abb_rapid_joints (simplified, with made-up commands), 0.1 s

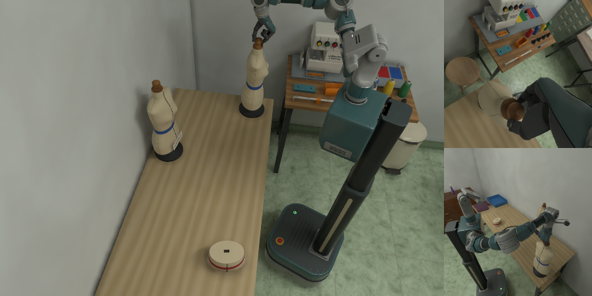R joints 135 37 -131 76 121 -104 161, 560 -257 1239, 27 27 -92, -66 -65 -38, 17, tips 16 25 124, 14 69 126, 6 45 63, -10 43 56, -22 42 51. Torso joints 756. Base. Camera -1 988 2113, 33 -54 -78, -85 -52 0
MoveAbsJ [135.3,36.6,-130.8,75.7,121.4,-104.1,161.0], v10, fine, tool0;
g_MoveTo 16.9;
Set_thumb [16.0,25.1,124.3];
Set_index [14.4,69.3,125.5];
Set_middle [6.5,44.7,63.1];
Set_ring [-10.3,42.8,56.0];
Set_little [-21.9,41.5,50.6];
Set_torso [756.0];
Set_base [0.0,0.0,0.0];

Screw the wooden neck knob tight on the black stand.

MoveAbsJ [135.2,37.9,-129.2,77.1,117.8,-104.0,150.3], v80, fine, tool0;
g_MoveTo 17.8;
Set_thumb [16.1,24.8,124.1];
Set_index [14.5,69.6,125.1];
Set_middle [6.5,44.2,63.8];
Set_ring [-10.6,42.3,55.6];
Set_little [-21.5,41.5,50.6];
Set_base [-0.1,0.0,0.0];
